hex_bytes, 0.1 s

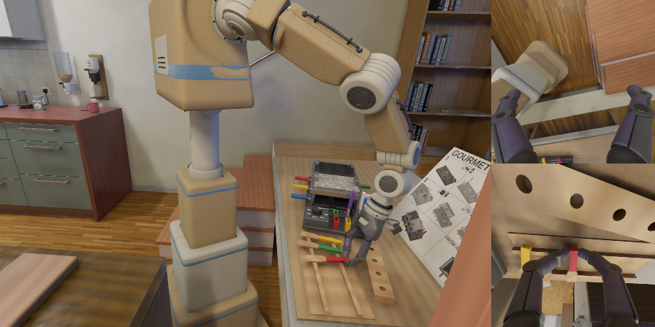R 288 479 568, -30 95 1, -3 0 -100, 9, tips 0 -12 146, 0 14 146. L -225 336 1295, 0 100 0, 27 -1 96, 126, tips 0 90 136, 0 -90 137. Base. Camera 515, 1 35 94, 100 -3 0

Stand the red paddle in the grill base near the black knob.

7E98007B7800800800FFF800800800800800800800800800800800800000800800800800800800800800800
